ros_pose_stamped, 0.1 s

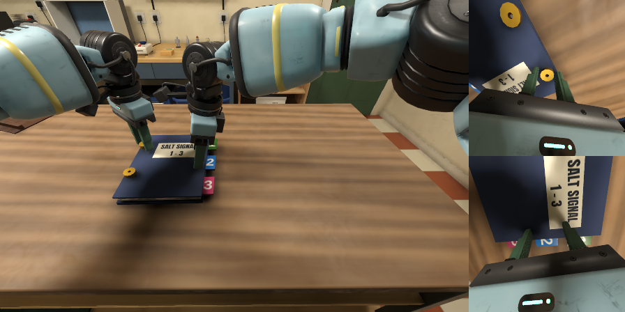R 598 4 41, 2 21 -98, 100 -4 1, 60. L 667 139 46, 0 1 -100, 78 63 0, 33. Base. Head -11 41. Camera 237 -16 340, 74 -14 -66, -19 -98 0
right_pose: {position: {x: 0.5980, y: 0.0039, z: 0.0408}, orientation: {x: -0.715, y: -0.690, z: -0.081, w: 0.071}}
right_gripper: {position: 0.0597}
left_pose: {position: {x: 0.6673, y: 0.1395, z: 0.0459}, orientation: {x: -0.431, y: -0.903, z: -0.003, w: 0.002}}
left_gripper: {position: 0.0327}
base: {forward: 0.0000, left: 0.0000, turn_left: 0.000}
head: {pan: -0.191, tilt: 0.716}

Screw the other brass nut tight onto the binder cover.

right_pose: {position: {x: 0.5986, y: 0.0040, z: 0.0391}, orientation: {x: -0.715, y: -0.691, z: -0.082, w: 0.070}}
left_pose: {position: {x: 0.6673, y: 0.1394, z: 0.0456}, orientation: {x: -0.431, y: -0.902, z: -0.003, w: 0.002}}
left_gripper: {position: 0.0117}
base: {forward: 0.0000, left: 0.0001, turn_left: 0.000}
